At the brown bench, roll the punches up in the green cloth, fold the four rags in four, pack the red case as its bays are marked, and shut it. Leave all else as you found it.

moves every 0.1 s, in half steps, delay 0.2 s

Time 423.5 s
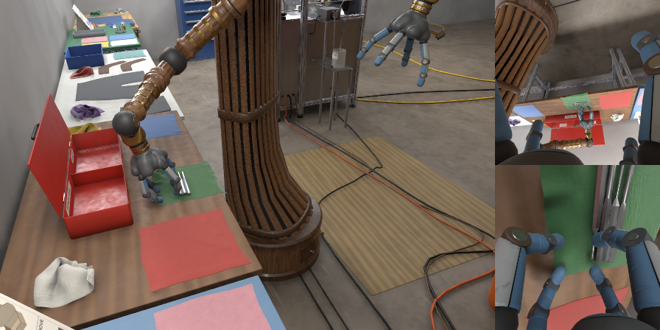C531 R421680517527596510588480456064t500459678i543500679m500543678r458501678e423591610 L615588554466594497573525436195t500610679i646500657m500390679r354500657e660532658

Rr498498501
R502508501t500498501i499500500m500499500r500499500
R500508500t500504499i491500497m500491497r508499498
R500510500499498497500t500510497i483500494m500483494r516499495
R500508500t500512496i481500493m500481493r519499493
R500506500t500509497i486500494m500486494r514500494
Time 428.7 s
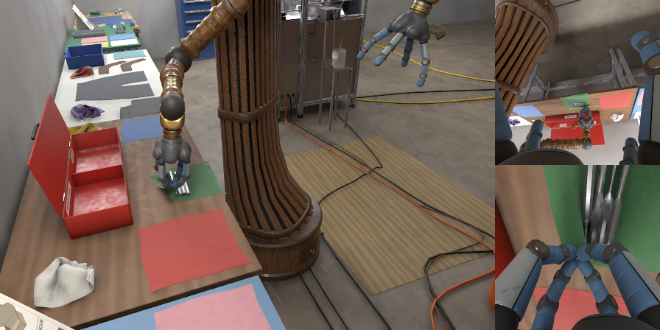C531 R428674517487599495590510457007t500485677i512500675m500512676r487500675e426593624 L615588554466594497573525436195t500610679i646500657m500390679r354500657e660532658

Rm500497499
R502498505499500502500
R508500507497500507500i497500499
R514502507496500511500m500496498r504499499
R518502509495500513500
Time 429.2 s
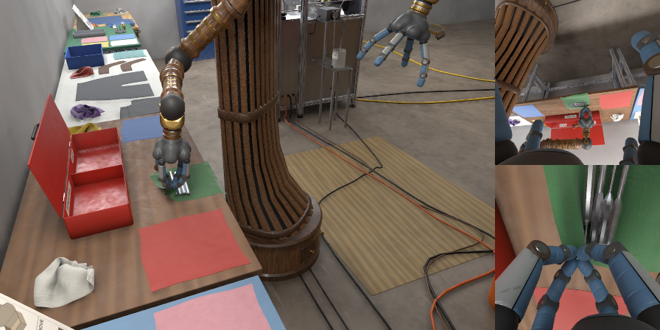C531 R428673518487599495590510457007t500486677i512500675m500512676r488501676e426593624 L615588554466594497573525436195t500610679i646500657m500390679r354500657e660532658

R518502509495500513500r504500498
R516502508496500511500t500504498
R514504509496500511500
R514506509496500511500
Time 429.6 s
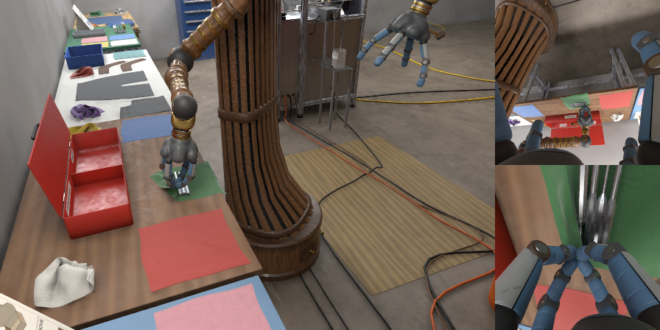C531 R431674519478597492589517457007t500486677i511499676m500512676r488500676e428595627 L615588554466594497573525436195t500610679i646500657m500390679r354500657e660532658

R514506507496500511500
R514508507496500511500
R512506507496500509500
R509502505498500506500
